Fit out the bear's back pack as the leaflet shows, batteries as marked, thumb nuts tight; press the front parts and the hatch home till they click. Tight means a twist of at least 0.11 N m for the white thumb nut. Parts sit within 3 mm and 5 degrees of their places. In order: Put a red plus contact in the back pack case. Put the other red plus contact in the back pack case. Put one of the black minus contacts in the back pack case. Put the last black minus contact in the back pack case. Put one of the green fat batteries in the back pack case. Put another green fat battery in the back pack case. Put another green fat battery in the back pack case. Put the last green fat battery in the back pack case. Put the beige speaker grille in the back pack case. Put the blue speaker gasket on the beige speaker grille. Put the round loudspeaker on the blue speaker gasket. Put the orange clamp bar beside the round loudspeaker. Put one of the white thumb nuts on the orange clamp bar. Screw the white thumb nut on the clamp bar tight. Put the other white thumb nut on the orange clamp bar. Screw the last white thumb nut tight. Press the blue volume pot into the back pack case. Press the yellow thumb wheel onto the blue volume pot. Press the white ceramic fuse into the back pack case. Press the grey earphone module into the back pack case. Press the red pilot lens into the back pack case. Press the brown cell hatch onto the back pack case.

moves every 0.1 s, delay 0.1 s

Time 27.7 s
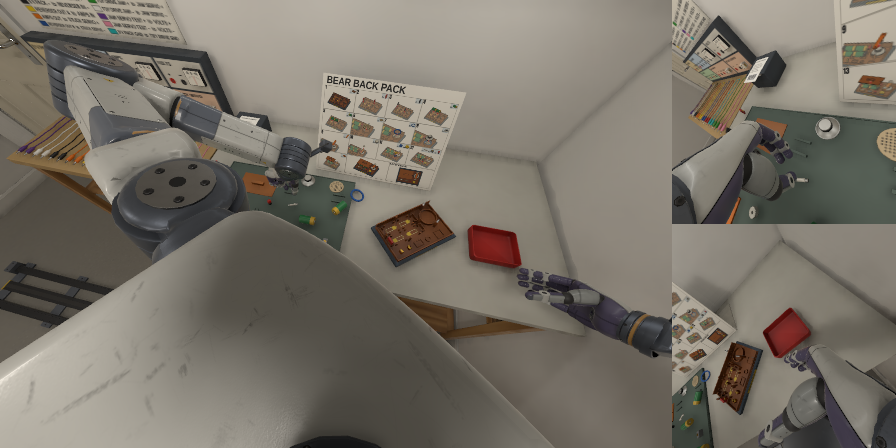C560 R604619284417541538555560557096t515488623i521606624m504606625r487607622l472604602e617574170 L461637365502600493556494418018t515470624i524437625m506436625r490459566l479461559e406548341 E547560

L440501533503532500500e460480438
L439500533503531500500e473475449
L440500533502531499500e485474464
L440500533502531499500
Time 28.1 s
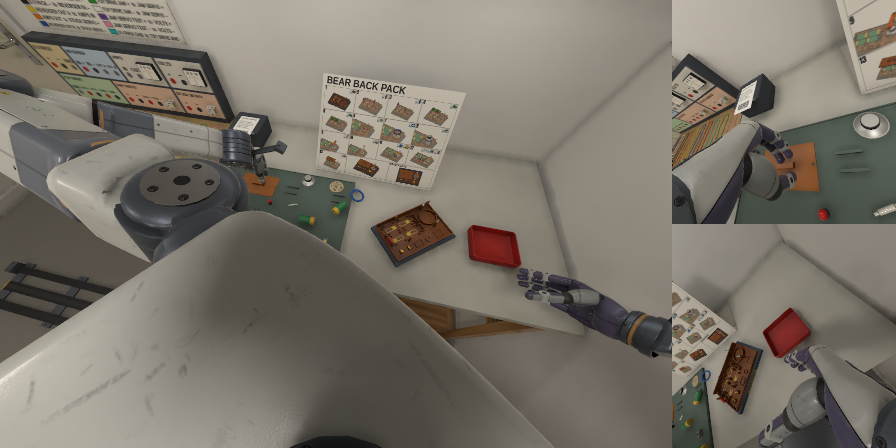C560 R604619284417541538555560557096t515488623i521606624m504606625r487607622l472604602e618575170 L437638378499600495515495401018t515470624i524437625m506436625r490459566l479461559e389540317 E547560

L441500533502530499500
L448499530502526499500
L458499526502522499500
L463499523502519499500
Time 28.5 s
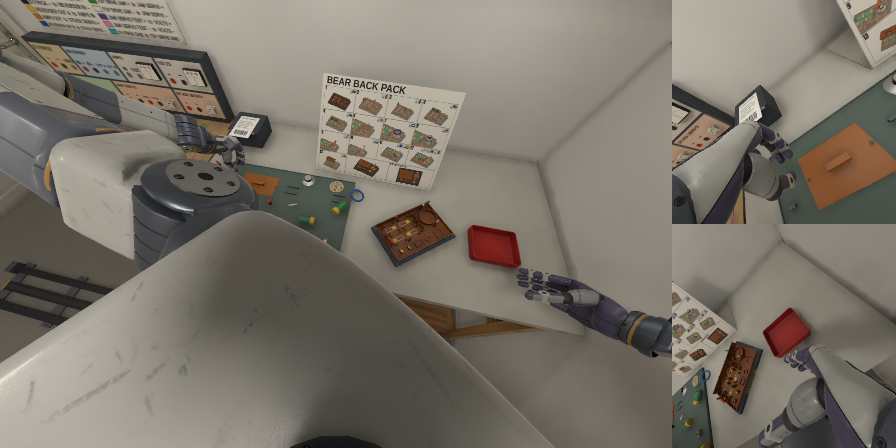C560 R604619284417541538555560557096t515488623i521606624m504606625r487607622l472604602e618575170 L414638390498600497475497403018t515470624i524437625m506436625r490459566l479461559e392527317 E547560

L462500523502520499500
L457500524502522499500
L461501521501520499500
L469501516500516499500
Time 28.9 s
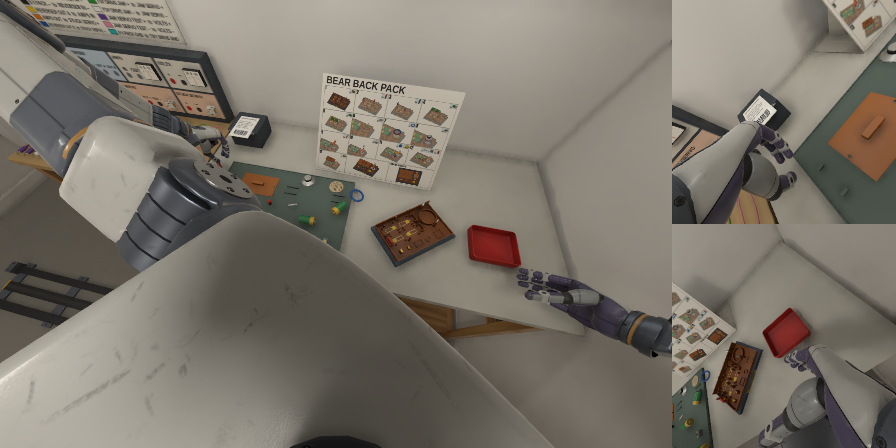C560 R604619284417541538555560557096t515488623i521606624m504606625r487607622l472604602e617575170 L397638400499600500448500415018t515470624i524437625m506436625r490459566l479461559e399526330 E547560

L481500510500511499500
L489499506500506500500
L495499503500503500500
hold
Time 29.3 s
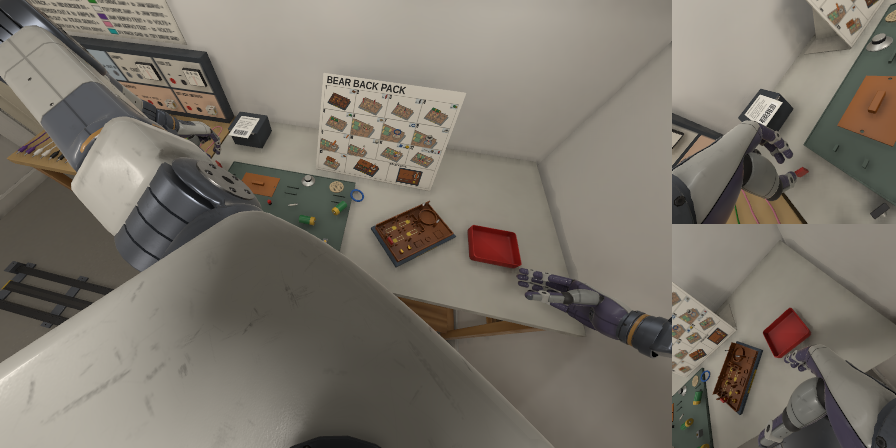C560 R604619284417541538555560557096t515488623i521606624m504606625r487607622l472604602e617575170 L390638403500600500437500423018t515470624i524437625m506436625r490459566l479461559e402534336 E547560

hold
hold
hold
L500503500
L500507500
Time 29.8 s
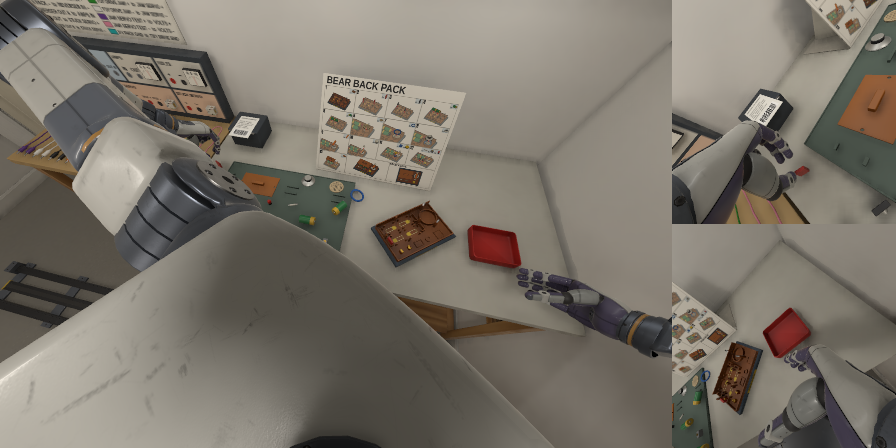C560 R604619284417541538555560557096t515488623i521606624m504606625r487607622l472604602e617575170 L390638403500600500436500423018t515470624i524437625m506436625r490459566l479461559e402535336 E547560

L500512501
L500515501
L501518501
L501517500
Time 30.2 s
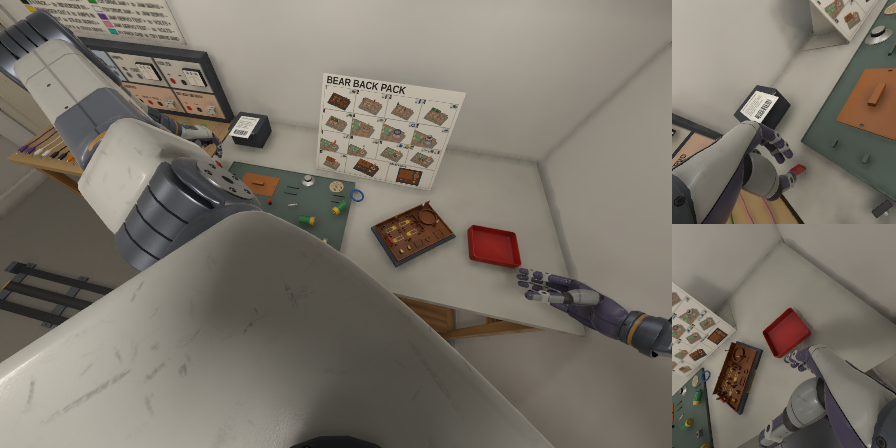C560 R604619284417541538555560557096t515488623i521606624m504606625r487607622l472604602e617575170 L390643404500600500436500423018t515470624i524437625m506436625r490459566l479461559e403539338 E547560

L500514500
L500511500
L500507500
L500505500
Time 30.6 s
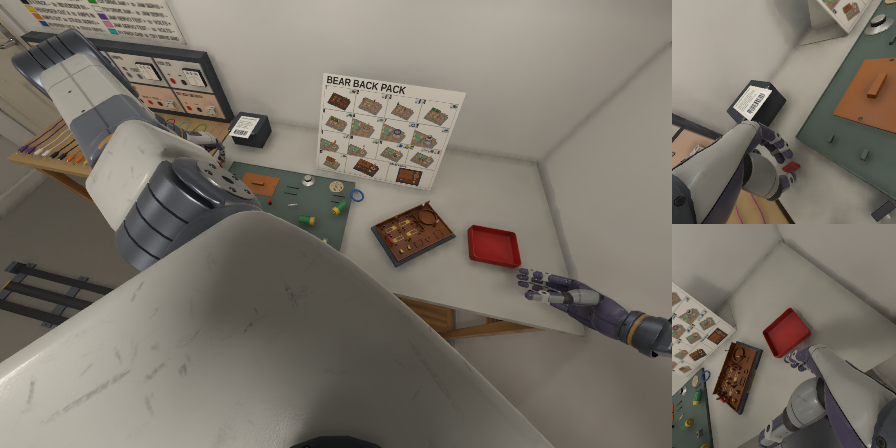C560 R604619284417541538555560557096t515488623i521606624m504606625r487607622l472604602e617575170 L390649404500600500436500423018t515470624i524437625m506436625r490459566l479461559e405544340 E547560

hold
hold
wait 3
Lt500495500i500505500m500504500
hold
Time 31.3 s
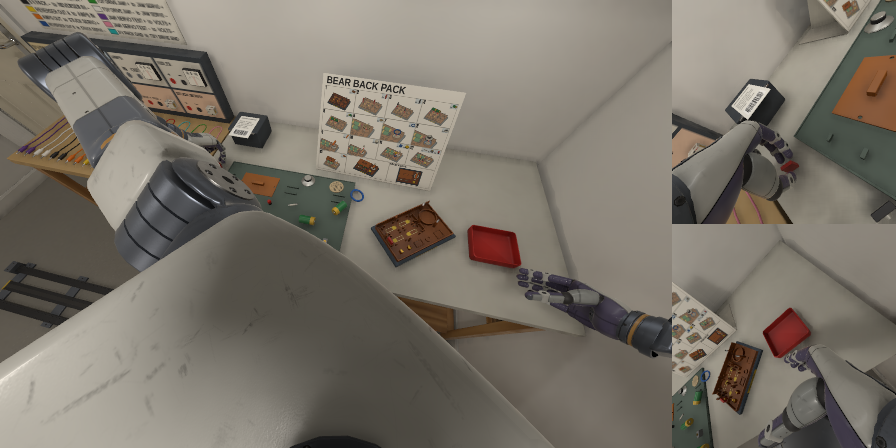C560 R604619284417541538555560557096t515488623i521606624m504606625r487607622l472604602e617575170 L390650404500600500436500423018t515470624i524437625m506436625r490459566l479461559e406545341 E547560

Li500505500m500504500
Lt500496500i500505500m500504500
Lt500496500i500505500m500504500
Lt500496500i500506500m500505500
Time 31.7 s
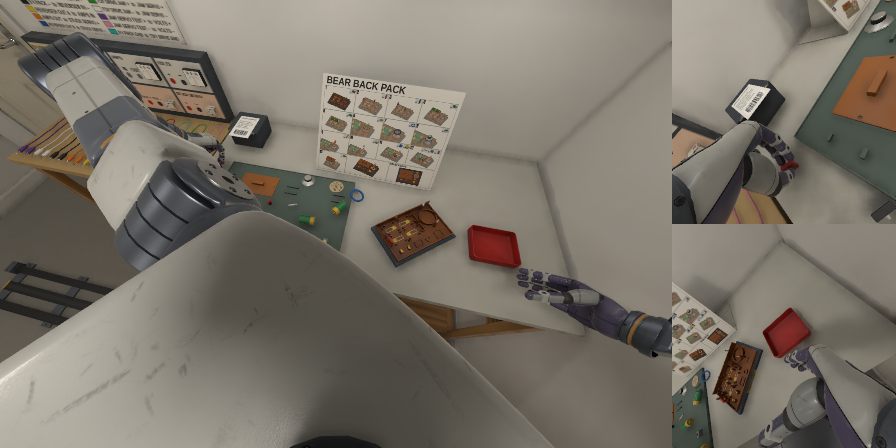C560 R604619284417541538555560557096t515488623i521606624m504606625r487607622l472604602e617575170 L390650404500600500436500423007t515464624i524443626m506441625r490459566l479461559e406545341 E547560

Lt500501500i500503500m500505500
Lt500496499i499502499m500501499r500500499
Lt501489496i498504498m500502498r500500497l500500498
Lt502482494i498506497m500504497
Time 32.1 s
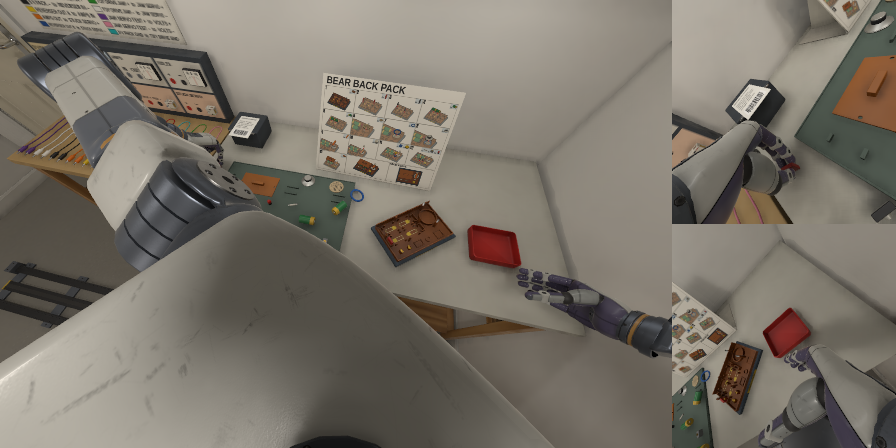C560 R604619284417541538555560557096t515488623i521606624m504606625r487607622l472604602e617575170 L390649404500600500436500423004t515464625i524447626m506445626r490459566l479461559e405545341 E547560

Lt502484494i498507497m500506497r500500497l501500497
Li498509497m499507497r500500497
Ll501499498
Lr500500497l500499498
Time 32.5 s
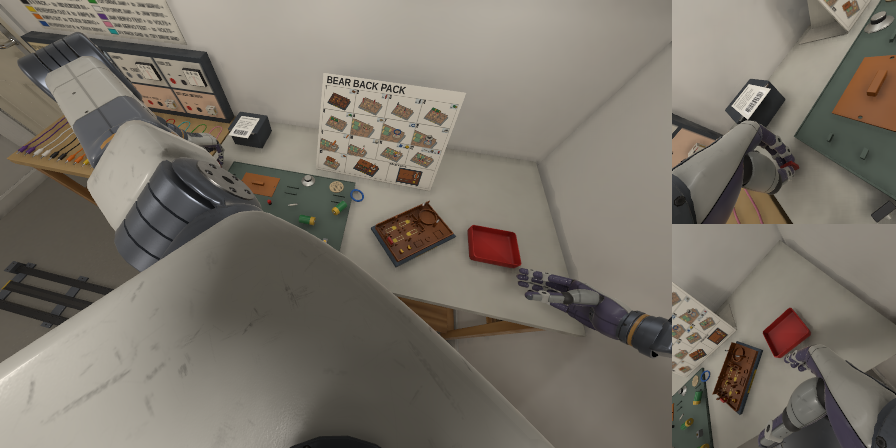C560 R604619284417541538555560557096t515488623i521606624m504606625r487607622l472604602e617575170 L390650404500600500436500423001t515461624i523446626m506444625r490459562l479461556e406545341 E547560

Ll500500498
L500499500r500500497l500500498
L500493500500499500500
L501485499500498500500r499499498l500499498
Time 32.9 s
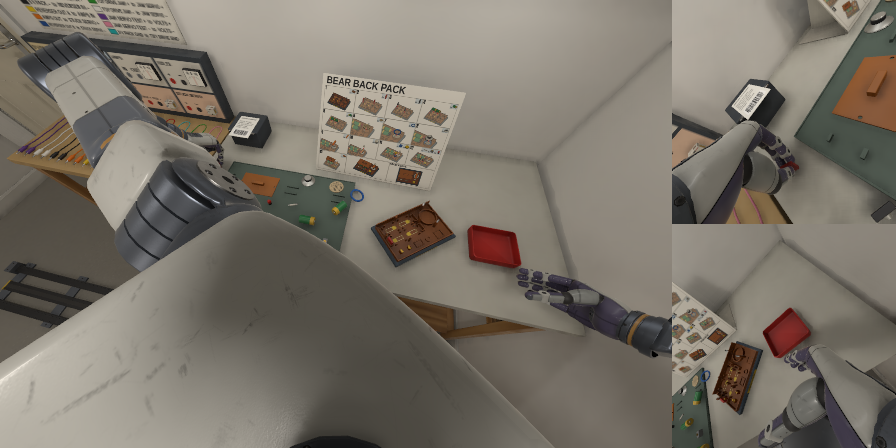C560 R604619284417541538555560557096t515488623i521606624m504606625r487607622l472604602e617575170 L390649404500600500436500423001t515461624i523446626m506444625r491459559l479460554e405545341 E547560

L507475497500495500500
L515470494500491500500
L532475489501485500500r500499499l500499499e493454481
L546485484500480500500e491461476
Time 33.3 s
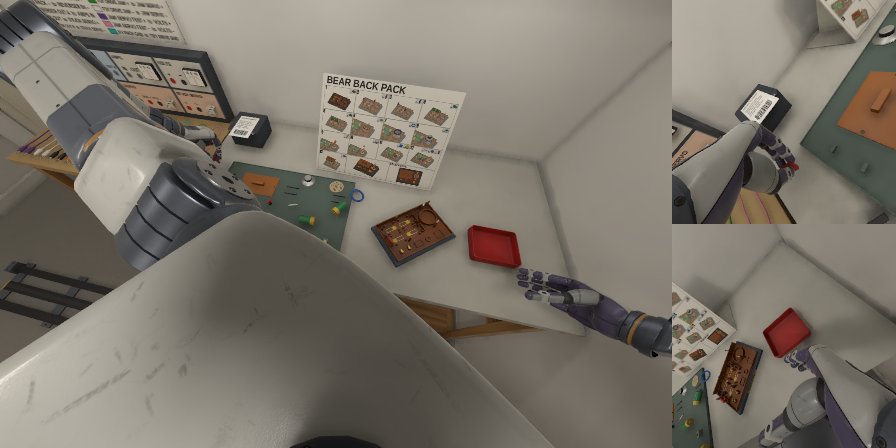C560 R604619284417541538555560557096t515488623i521606624m504606625r487607622l472604602e617575170 L393641403500600500442500419001t515461624i523446626m506444625r490459557l478459552e402534336 E547560

L547494483499480500500e488477475
L540497487500483499500e483494474
L534501487500484500500
L535502486499484500500
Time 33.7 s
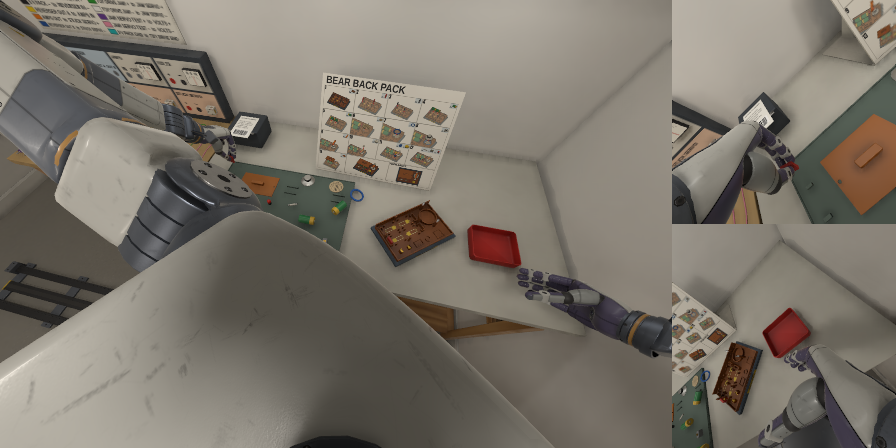C560 R604619284417541538555561557096t515488623i521606624m504606625r487607622l472604602e617574170 L410636397500600500466500406001t515461624i523446626m506444625r490458556l478458551e397523326 E547560

L543501483499481500500e480529475
L550500482500478500500e486530484
L556499482501475500500
L560499481500473500500
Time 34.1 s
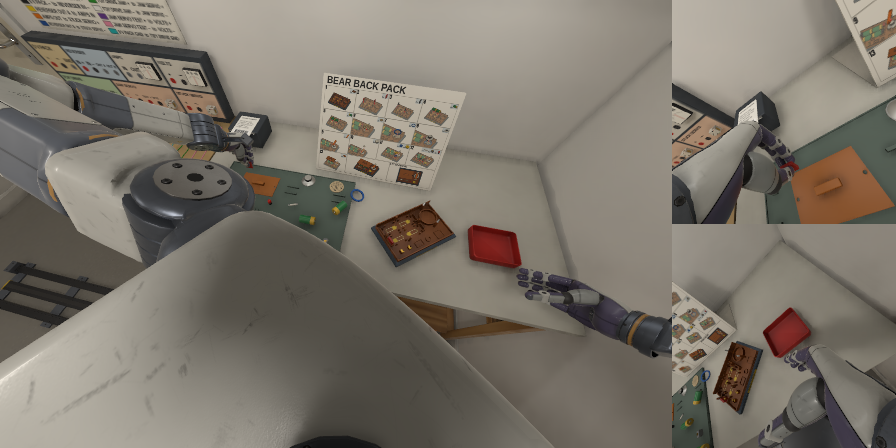C560 R604619284417541538555560557096t515488623i521606624m504606625r487607622l472604602e618574170 L428637390500600500492500400001t515461624i523446626m506444625r490458556l478458551e389534316 E547560

L561499479500472500500
L561499478500471501500
L562500478499471501500
L563501478499471501500
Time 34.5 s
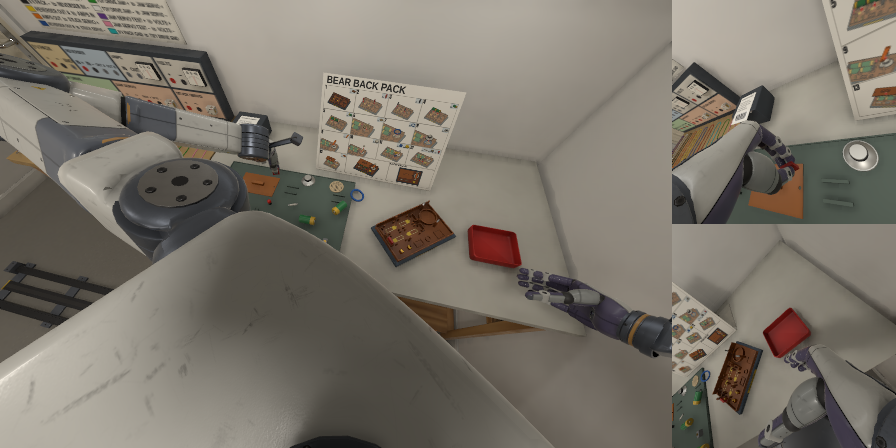C560 R604619284417541538555560557096t515488623i521606624m504606625r487607622l472604602e618574170 L453636382501600501531501405001t515461624i523446626m506444625r490458556l478458551e395544328 E547560

L564501478499471501500
L563501477499471501500
L563501477499471500500t501486495r500499499e580512546
L563500477499472500500
